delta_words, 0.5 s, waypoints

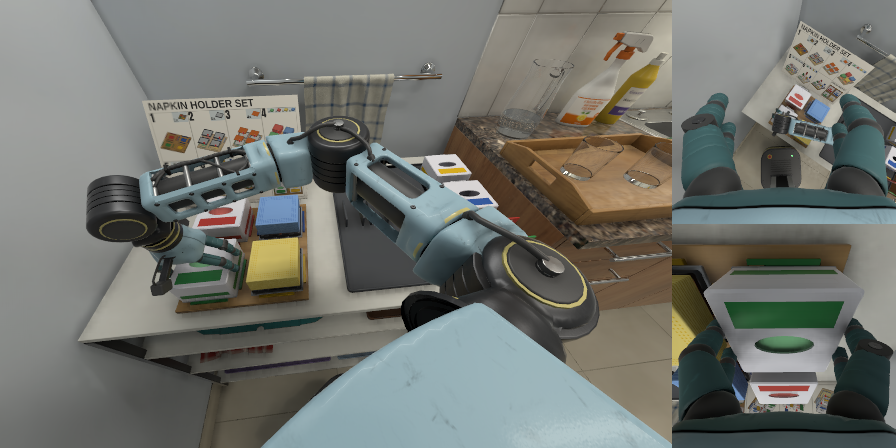R -287 425 259, -3 97 23, -99 0 -12, 112, tips 19 -66 130, 19 67 130, -19 65 131, -19 -64 131. L -282 -108 195, -37 77 52, 77 -6 63, 112, tips 19 66 131, 19 -66 131, -19 -66 131, -19 66 131. Base. Head -41 49. Camera 503, 0 75 66, 100 0 0

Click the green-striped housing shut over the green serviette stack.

R down 16 tipaway 0 close 11t500524505i500460505m500460504r500539504 L left 1 B500500500
